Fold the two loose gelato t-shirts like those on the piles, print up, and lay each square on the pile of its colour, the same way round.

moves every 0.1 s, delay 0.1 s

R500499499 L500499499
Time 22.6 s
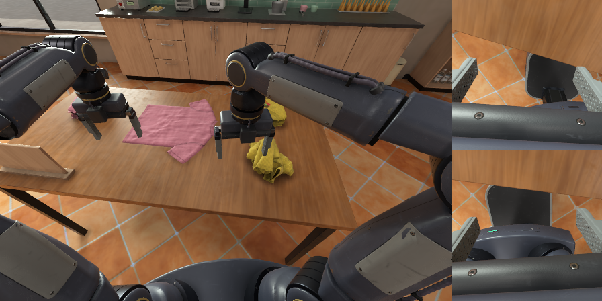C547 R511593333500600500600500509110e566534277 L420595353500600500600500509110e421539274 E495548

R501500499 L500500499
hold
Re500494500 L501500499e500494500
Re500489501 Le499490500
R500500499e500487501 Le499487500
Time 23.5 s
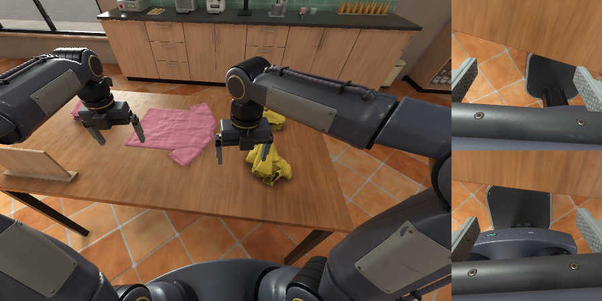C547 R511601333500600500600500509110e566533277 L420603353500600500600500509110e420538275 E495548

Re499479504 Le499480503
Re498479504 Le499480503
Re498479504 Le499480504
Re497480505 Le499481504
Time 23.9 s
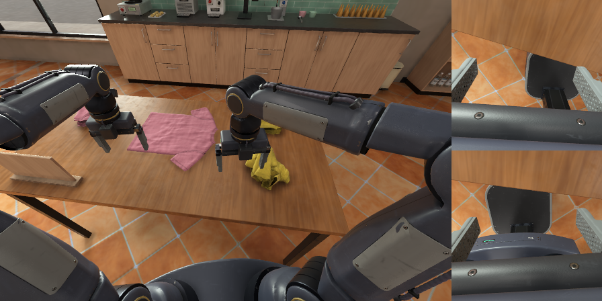C547 R511609333500600500600500509110e565534278 L420611353500600500600500509110e420540276 E495548

Re497480505 Le499481504
Re497480506 Le499481505
Re497480507 Le498482506
Re496480507 Le498482506
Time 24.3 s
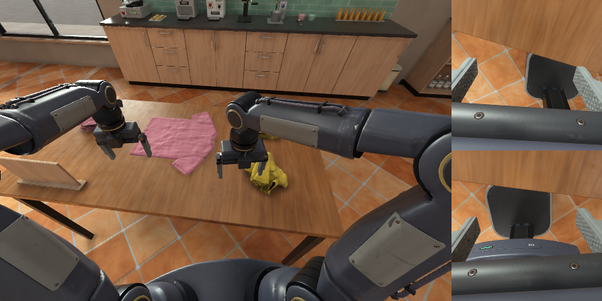C547 R511618333500600500600500509110e564535280 L420620353500600500600500509110e419540277 E495548

Re496483506 Le499484505
Re497486505 Le500487505
Re498489504 Le500490504
R501498499e498492503 Le499492503
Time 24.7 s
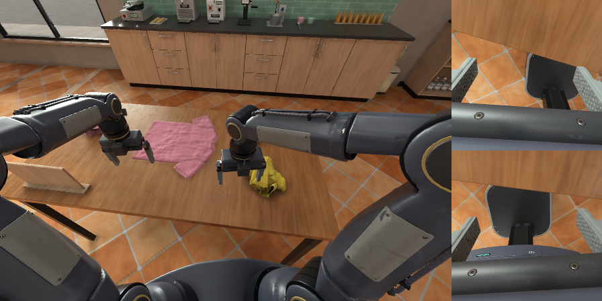C547 R511626333500600500600500509110e563535283 L420628353500600500600500509110e419541279 E495548

Re499494502 L500498499
hold
hold
hold
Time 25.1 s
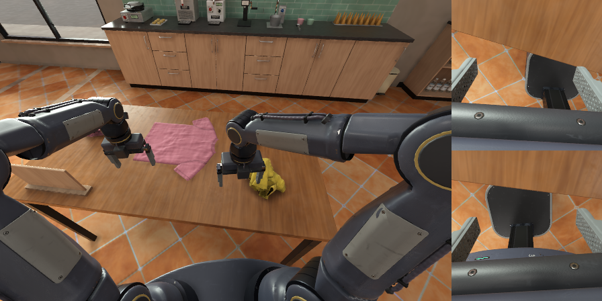C547 R512628333500600500600500509110e562535284 L420631353500600500600500509110e419542280 E495548

R500499499 E492499
E470497
E439493
L501499499 E405489
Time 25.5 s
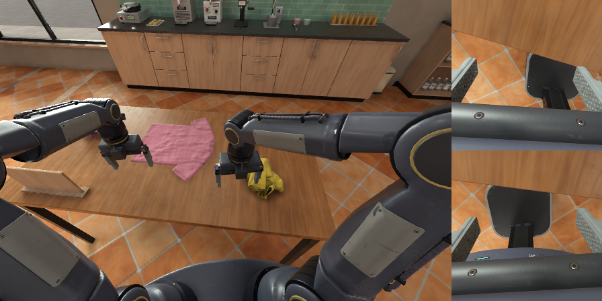C547 R508628333500600500599500512110e561535286 L417631350500600500599500512110e417542278 E493548

E376486
E357484
R501499499 E348483
E350484
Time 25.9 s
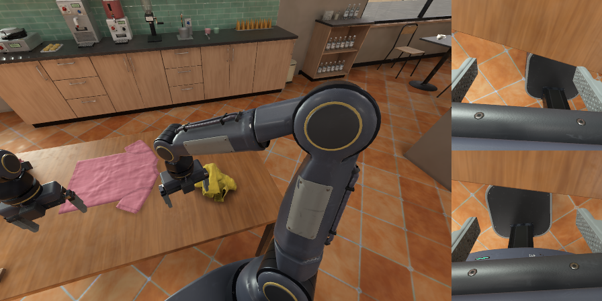C544 R464629326500600500584500554110e531536306 L374631302500600500584500554110e406543237 E467545

E366485
E392488
E427492
hold
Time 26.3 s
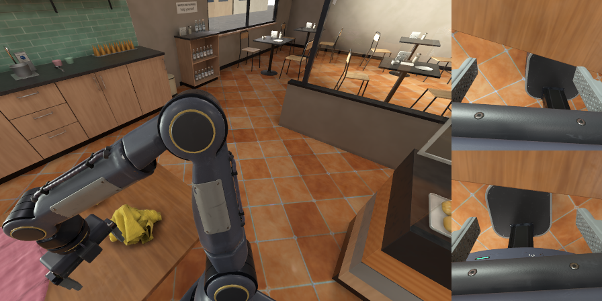C540 R418631289500600500540500592110e485538310 L356633219500600500540500592110e419544183 E434541

hold
hold
hold
hold
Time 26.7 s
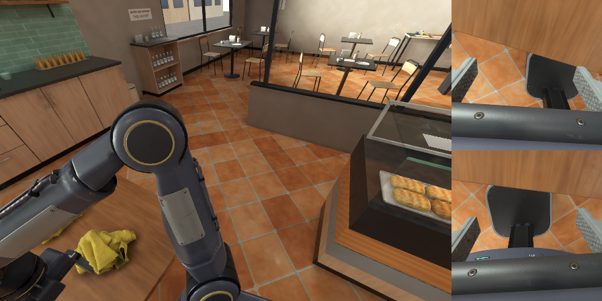C540 R410631277500600500527500596110e474538307 L359633199500600500527500596110e426544172 E426540

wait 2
E504500
E518500
E540500
E566500
E593500
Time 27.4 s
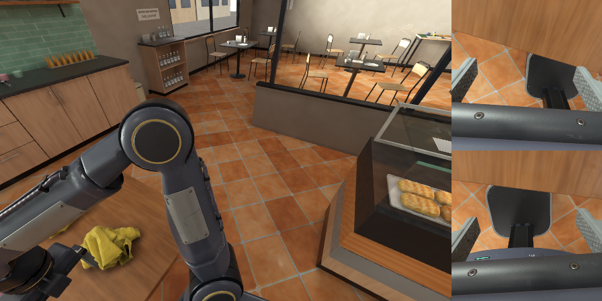C540 R413631282500600500532500595110e479538308 L358633207500600500533500595110e423544176 E429540

E617500
E638500
E656500
E670500
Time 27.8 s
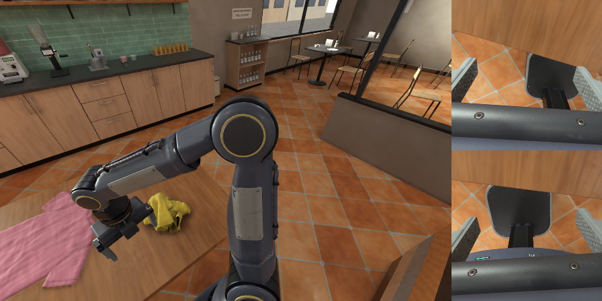C540 R444631314500600500570500572110e514538310 L361633271500600500570500572110e407544214 E454540

E681500
E687500
E685500
E678500
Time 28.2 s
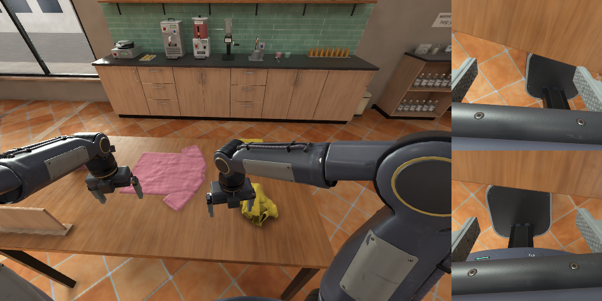C540 R514631331500600500600500506110e564538280 L424633354500600500600500506110e420544281 E496540

E669500
E656500
E637500
E615500
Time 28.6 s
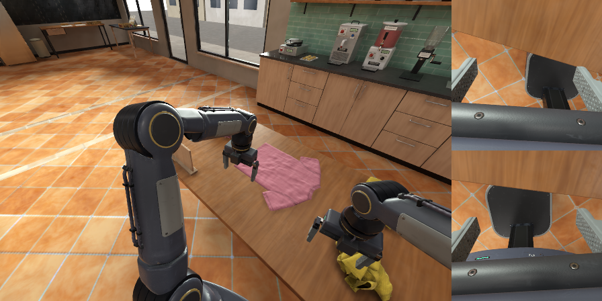C540 R577631296500600500579500438110e581538225 L525633373500600500579500438110e474544321 E538540

E589500
E561500
hold
hold
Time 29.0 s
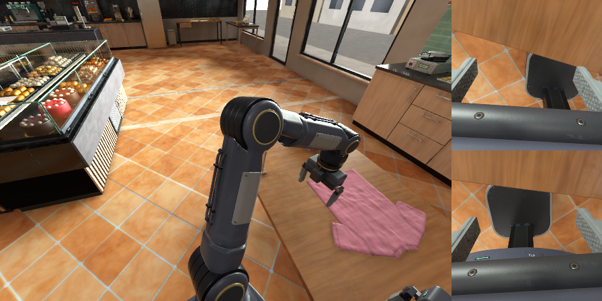C540 R597631258500600500546500411110e571538192 L582633350500600500546500411110e514544324 E563540

hold
hold
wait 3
E497500
E480502
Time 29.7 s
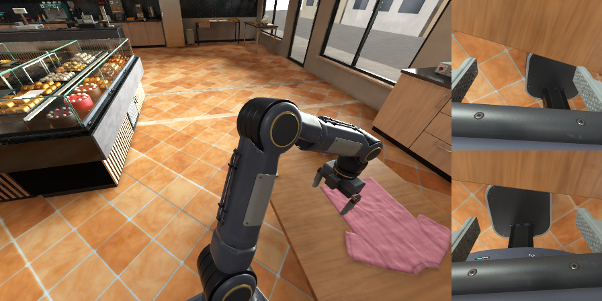C540 R599631253500600500541500409110e569538189 L588633345500600500541500409110e519544323 E566540

E452506
E418511
E386515
E364518
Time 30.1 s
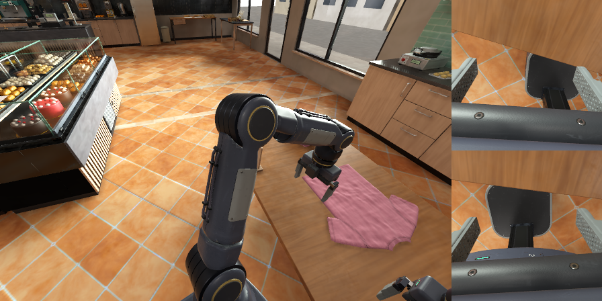C541 R594630268500600500555500416110e575537200 L569633358500600500555500416110e504544325 E557541

E352519
E352519
E365518
E390515
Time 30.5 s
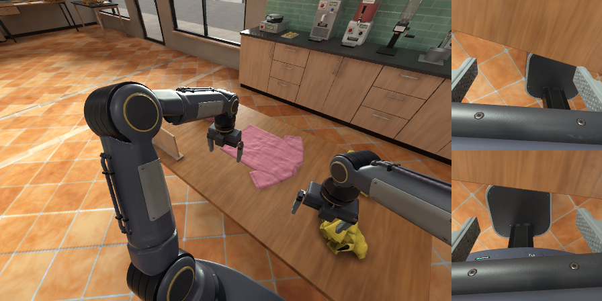C545 R558629314500600500592500460110e579536247 L488631376500600500592500460110e452543313 E523546

E425510
hold
hold
hold
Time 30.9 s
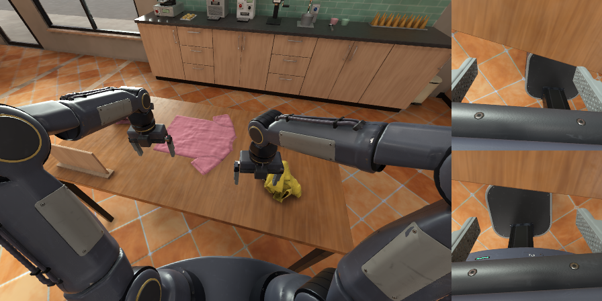C548 R523628331500600500600500498110e568535277 L434630361500600500600500498110e425542289 E501549

hold
hold
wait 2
B501501502
B503505506
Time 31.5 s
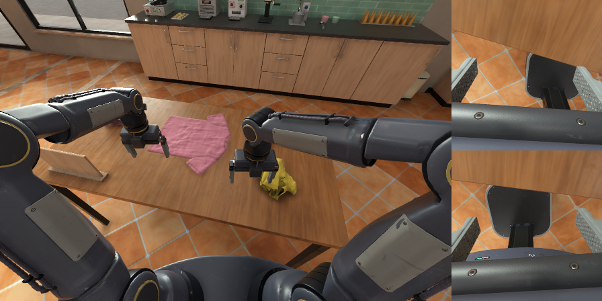C548 R521628331500600500600500500110e567535278 L432630360500600500600500500110e424542288 E500549

B506511513
B509518521
B513525529
B516530536
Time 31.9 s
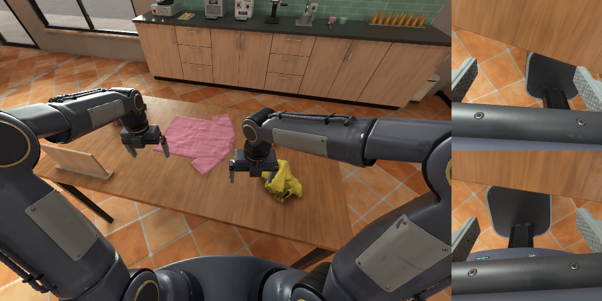C548 R520628332500600500600500500110e566535278 L432630360500600500600500500110e423542288 E500549

B519536543
B521541549
B522546553
B524551559
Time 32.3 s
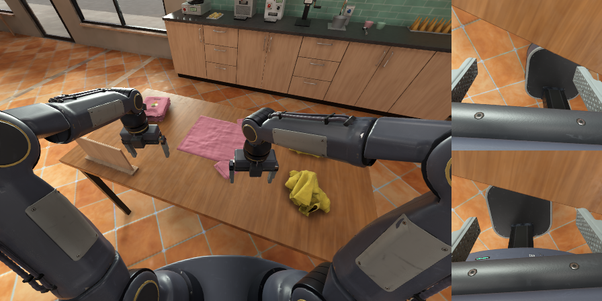C548 R520628331500600500600500500110e563535280 L432630360500600500600500500110e420542287 E500549

B527556565
B529558569
B529561572
B530565576
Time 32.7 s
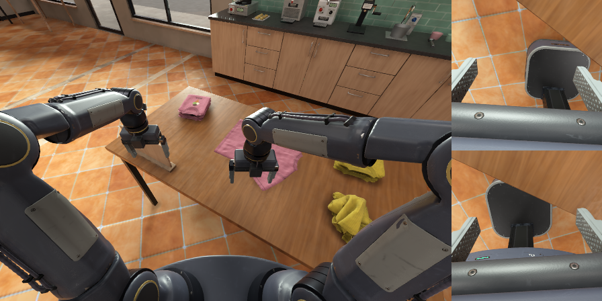C548 R521628331500600500600500500110e567535278 L432630360500600500600500500110e424542287 E500549

B531567578
B532568580
B532568580
B533570581
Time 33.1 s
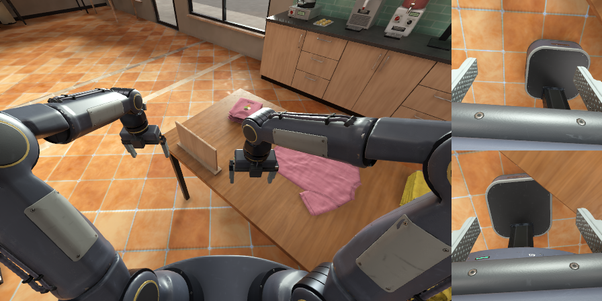C548 R521628331500600500600500500110e567535277 L432630360500600500600500500110e424541287 E500549

B532568579
L500499498 B532567579
B531566578
B530564575
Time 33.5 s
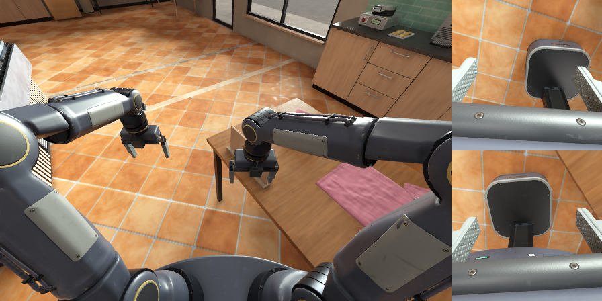C548 R521628331500600500600500500110e567535277 L432630359500600500600500500110e424541287 E500549

B529561571
B528558568
B526554564
B524548557
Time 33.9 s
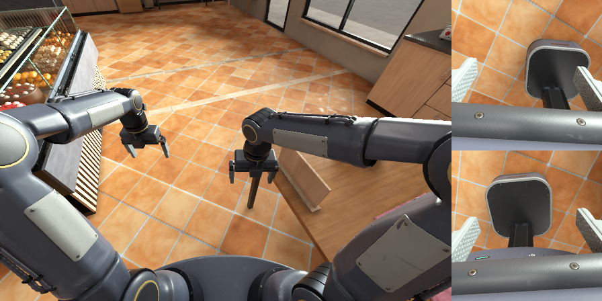C548 R521628331500600500600500500110e567535278 L432630359500600500600500500110e423541287 E500549

B522543551
B519538545
B517534540
B514526531
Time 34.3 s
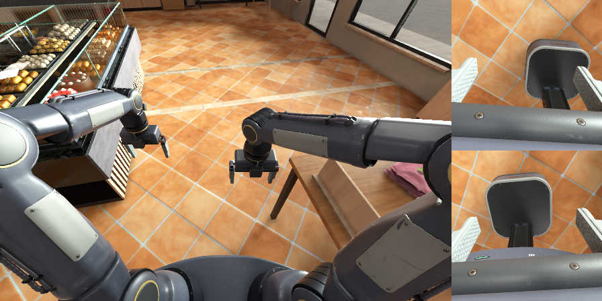C548 R521628331500600500600500500110e567535278 L432630359500600500600500500110e423541287 E500549

B511521525
B508514518
B504508510
B503503504
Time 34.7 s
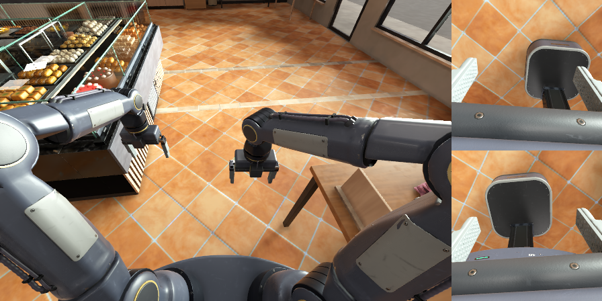C548 R521628331500600500600500500110e567535278 L432630360500600500600500500110e424541287 E500549

B504502499
B510502497
B517503495
B523504494
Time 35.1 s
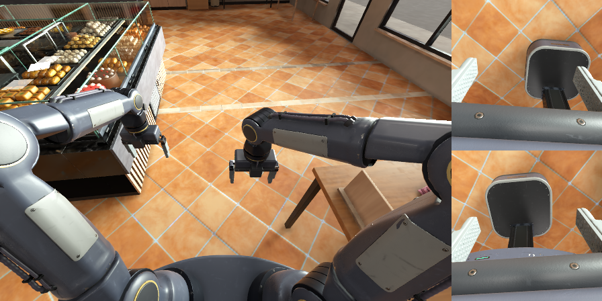C548 R521628332500600500600500500110e566535279 L432630360500600500600500500110e423542289 E500549

B529506492
B535507491
B541508489
B545509488
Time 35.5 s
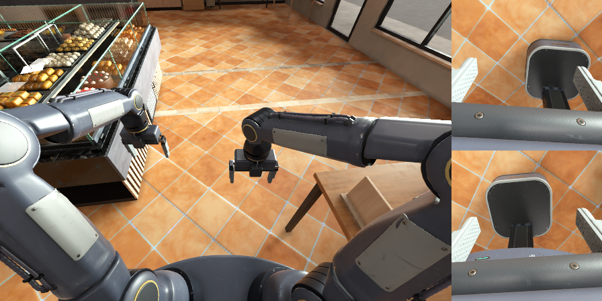C548 R521628332500600500600500500110e567535279 L432630360500600500600500500110e423542289 E500549

B551510486
B555511485
B560512484
B562512483
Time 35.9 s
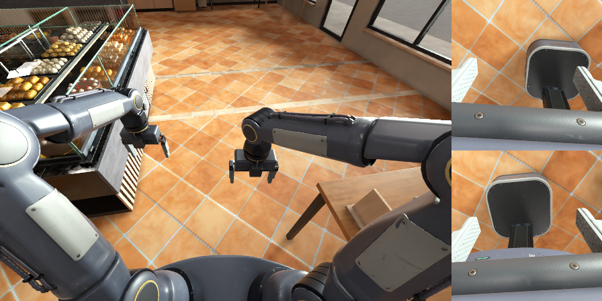C548 R521628332500600500600500500110e567535279 L432630360500600500600500500110e423542289 E500549

B567513482
B569513481
B571513481
B574514480
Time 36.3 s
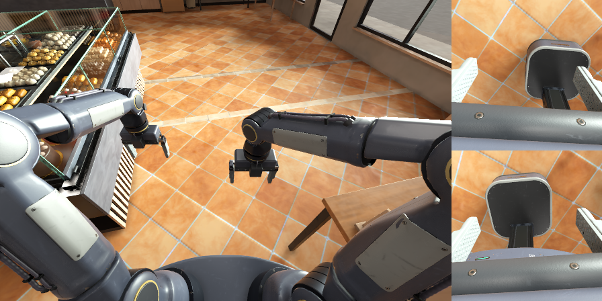C548 R521628332500600500600500500110e567535278 L432630360500600500600500500110e424542288 E500549

B574514480
B575514480
B577514480
B576515480
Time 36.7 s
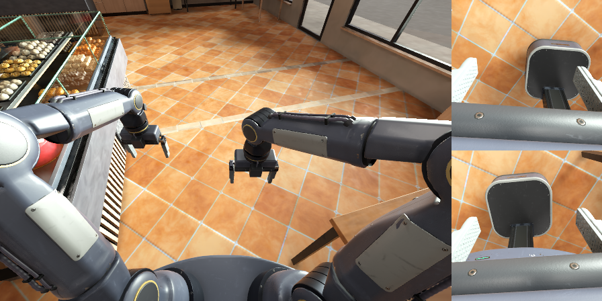C548 R521628331500600500600500500110e566535282 L432630360500600500600500500110e423542292 E500549

B575515480
B574514480
B569513481
B568513481
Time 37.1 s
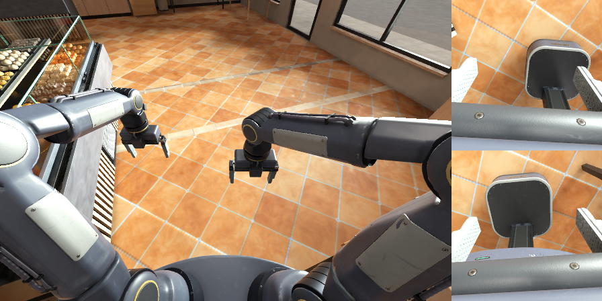C548 R521628331500600499600500500110e567535277 L432630360500600500600500500110e424542287 E500549

B566512482
B562511484
B557511485
B554511485
